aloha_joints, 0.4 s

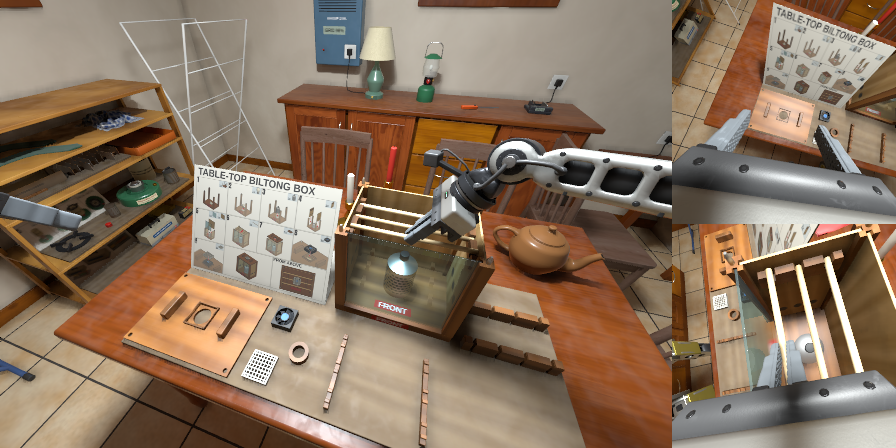R joints 91 49 -98 96 -73 54 -34, 498 -129 264, 14 51 -85, 96 -27 0, 9. L joints 113 105 -87 128 -88 80 15, 361 398 405, 56 -10 -82, -18 -98 0, 90. Torso joints 487. Base. Camera 124 4 609, 76 4 -65, 5 -100 0
[1.978, 1.828, -1.527, 2.238, -1.528, 1.388, 0.254, 0.82, 1.581, 0.850, -1.715, 1.680, -1.277, 0.944, -0.586, 0.08, 0.487, 0.000, 0.000, 0.000]

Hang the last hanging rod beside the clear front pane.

[1.978, 1.827, -1.527, 2.237, -1.528, 1.388, 0.255, 0.82, 1.558, 0.847, -1.721, 1.674, -1.290, 0.924, -0.594, 0.00, 0.487, 0.000, 0.000, 0.000]
